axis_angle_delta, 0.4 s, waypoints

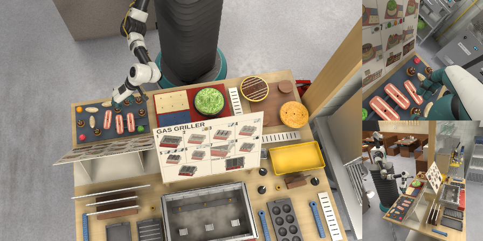R 390 -659 193, 0 0 -100, -25 -97 0, 32, tips 15 24 124, 24 71 125, 6 71 125, -10 40 66, -21 39 60. Base. Camera 1057 -786 1538, -31 20 -93, 58 81 -2

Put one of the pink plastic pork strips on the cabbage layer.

position: -0.1 0.0 0.1; gripper: 3.2; thumb: 0.0 0.0 0.0; index: 0.0 0.0 0.0; middle: 0.0 0.0 0.0; ring: 0.0 0.0 0.0; little: 0.0 0.0 0.0
base: -1.7 -4.5 2.9
